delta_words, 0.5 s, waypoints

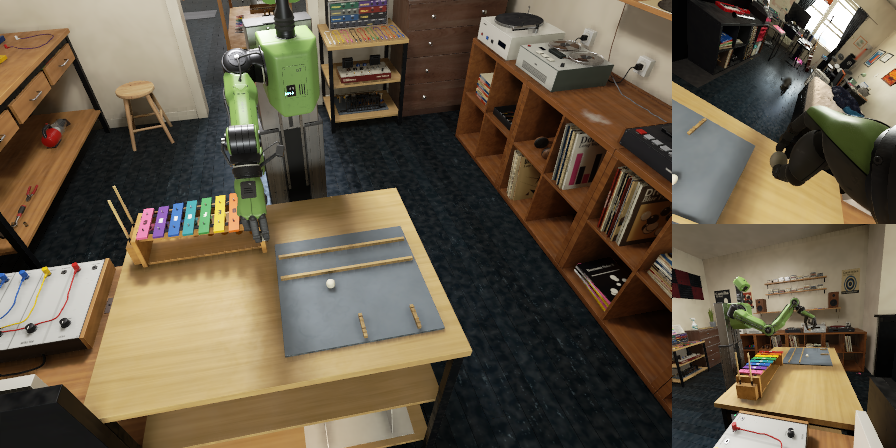R -201 675 714, 0 100 0, 12 0 -99, 18, tips 15 29 124, 23 62 125, 6 61 125, -10 43 56. Base. Camera 981, -2 68 74, 100 3 0

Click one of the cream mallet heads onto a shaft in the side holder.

R left 1 up 1 tipaway 0 close 15t501516495i499492498m500493497r500499501 B500500323
